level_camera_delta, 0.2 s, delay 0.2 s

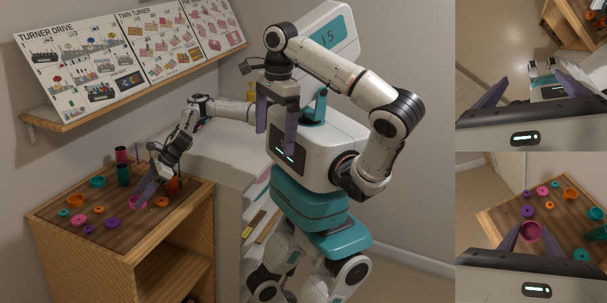R -308 789 1100, -61 76 -21, -33 0 95, 57. L 120 451 891, 0 100 0, -42 0 91, 128. Base. Camera 876, 0 48 88, 100 0 0

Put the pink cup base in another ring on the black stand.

R504434559499513504490 L500500500 B500500500
